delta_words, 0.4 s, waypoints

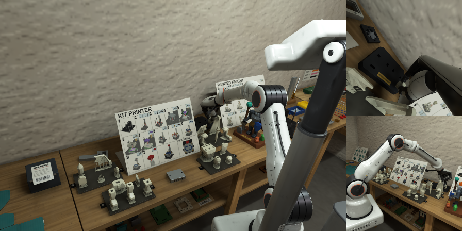R 283 785 1330, 26 93 26, -58 -6 81, 3, tips 22 51 176, 22 85 178, 9 64 89, -14 61 80, -31 59 72. Base. Camera 853, 3 51 86, 100 -6 0

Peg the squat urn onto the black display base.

R left 2 ccw 4 close 3t501509497i501491497m501500500r500500500l501500500
